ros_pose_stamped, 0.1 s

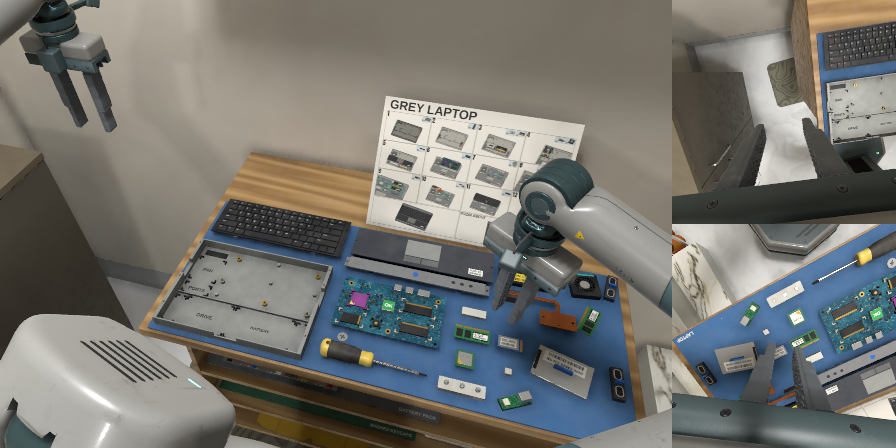R 447 -418 998, 0 0 -100, 73 69 0, 24. L 699 338 1154, 0 -1 -100, -19 -98 1, 52. Base. Camera -56 -180 1696, 69 6 -72, 8 -100 0
right_pose: {position: {x: 0.4475, y: -0.4182, z: 0.9982}, orientation: {x: -0.395, y: -0.919, z: -0.001, w: 0.002}}
right_gripper: {position: 0.0238}
left_pose: {position: {x: 0.6993, y: 0.3379, z: 1.1539}, orientation: {x: 0.995, y: -0.095, z: -0.001, w: 0.003}}
left_gripper: {position: 0.0516}
base: {forward: 0.0000, left: 0.0000, turn_left: 0.000}

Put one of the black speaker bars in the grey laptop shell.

right_pose: {position: {x: 0.4400, y: -0.4737, z: 0.9701}, orientation: {x: -0.496, y: -0.868, z: -0.001, w: 0.003}}
left_pose: {position: {x: 0.6995, y: 0.3380, z: 1.1539}, orientation: {x: 0.996, y: -0.095, z: -0.001, w: 0.003}}
base: {forward: 0.0000, left: 0.0001, turn_left: 0.000}
